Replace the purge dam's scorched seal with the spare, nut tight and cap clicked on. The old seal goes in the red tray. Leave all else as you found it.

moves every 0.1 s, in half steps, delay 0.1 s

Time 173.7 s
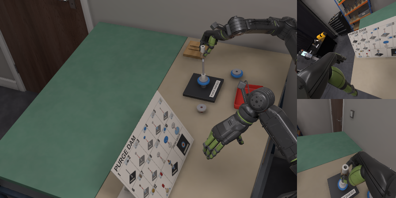C545 R533802628454587481462500593013t515526624i516563626m507545563r490543556l478542551e630791643 L535769466500600500598500522096t515512623i521394624m504394625r487393622l472396602e600759419

hold
hold
R503506499
R503516499
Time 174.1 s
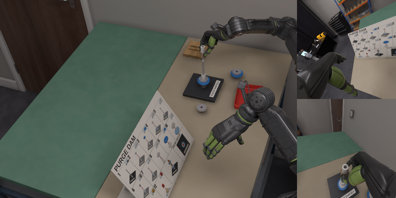C545 R533803628454587481462500593013t516526624i516563626m507545563r490543556l478542551e630791643 L535769466500600500598500522096t515512623i521394624m504394625r487393622l472396602e600759419

R503522497
R503522497
R503518499
R503510499
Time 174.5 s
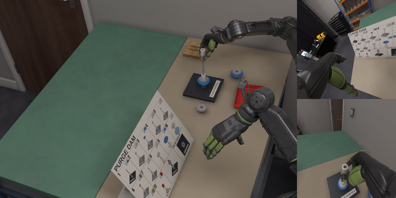C545 R533808628454587481462500593013t516526624i516563626m507545563r490543556l478542551e632791644 L535769466500600500598500522096t515512623i521394624m504394625r487393622l472396602e600759419

R503504499
R503500499
hold
hold
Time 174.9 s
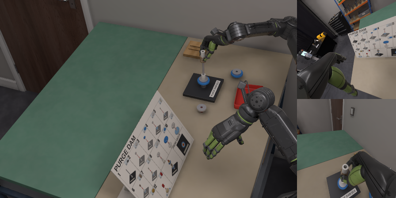C545 R533809628454587481462500593013t517526624i516563625m507545563r490543556l478542551e633791644 L535769466500600500598500522096t515512623i521394624m504394625r487393622l472396602e600759419

hold
R501498498
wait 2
R504498495
R505498497
R504498501t500513497
R502502501
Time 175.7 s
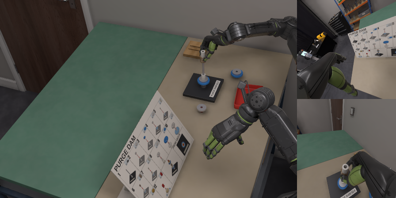C545 R533809628454587481462500593013t517526624i516563625m507545563r490543556l478542551e633791644 L535769466500600500598500522096t515512623i521394624m504394625r487393622l472396602e600759419

R503504499
R501500496
hold
hold
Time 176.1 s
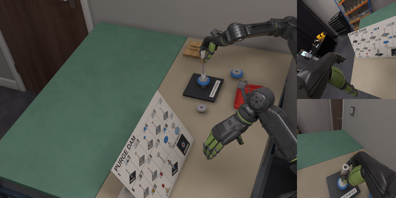C545 R533810628454587481462500593013t515526624i516563626m507545563r490543556l478542551e633790644 L535769466500600500598500522096t515512623i521394624m504394625r487393622l472396602e600759419

R503496499
R503498499
R503508499
R505522497
